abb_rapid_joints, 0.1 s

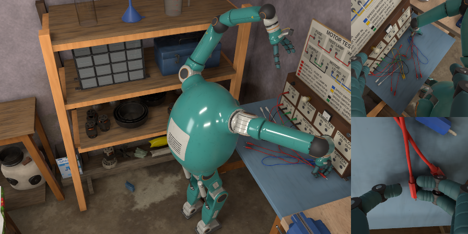R joints 74 91 -93 100 80 -59 39, 403 -513 5, 4 -21 -98, 99 -13 7, 20, tips 0 -19 129, 12 18 130, -12 18 131. L joints 159 31 -75 65 -46 85 -79, 283 -174 612, 26 -46 -85, -93 -34 -11, 126, tips 0 75 145, 12 -74 147, -12 -74 147. Torso joints 476. Base. Camera -838 -961 1350, 41 63 -66, 84 -54 0
T_ROB_R: MoveAbsJ [74.1,91.0,-93.4,100.2,80.4,-59.5,38.9], vmax, fine, tool0;
T_ROB_R: g_MoveTo 19.8;
T_ROB_R: Set_thumb [0.0,-19.2,128.9];
T_ROB_R: Set_index [11.5,17.7,130.2];
T_ROB_R: Set_middle [-11.5,17.7,130.5];
T_ROB_L: MoveAbsJ [159.1,31.4,-75.2,65.1,-46.3,85.0,-78.9], vmax, fine, tool0;
T_ROB_L: g_MoveTo 126.1;
T_ROB_L: Set_thumb [0.0,75.1,145.4];
T_ROB_L: Set_index [11.5,-74.1,146.5];
T_ROB_L: Set_middle [-11.5,-74.1,146.5];
Set_torso [476.0];
Set_base [0.0,0.0,0.0];

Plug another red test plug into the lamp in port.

T_ROB_R: MoveAbsJ [73.7,90.5,-93.5,99.6,80.8,-60.3,41.1], vmax, fine, tool0;
T_ROB_R: Set_thumb [0.0,-19.1,128.9];
T_ROB_R: Set_index [11.5,18.3,130.7];
T_ROB_R: Set_middle [-11.5,18.3,130.5];
T_ROB_L: MoveAbsJ [159.1,31.3,-75.2,65.0,-46.3,85.0,-79.0], vmax, fine, tool0;
